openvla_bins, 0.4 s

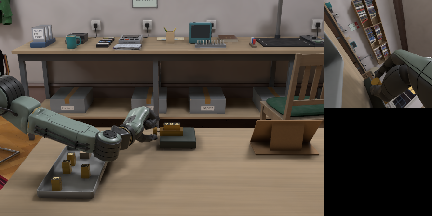R -28 76 1298, 60 34 73, 1 -91 41, 11, tips 20 35 148, 22 75 150, 8 54 75, -13 51 67. Base. Camera 550, -1 -94 -33

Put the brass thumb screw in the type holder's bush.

129 128 129 85 128 128 27 127 114 131 126 142 132 128 128 128 128 128 128 128 128 128
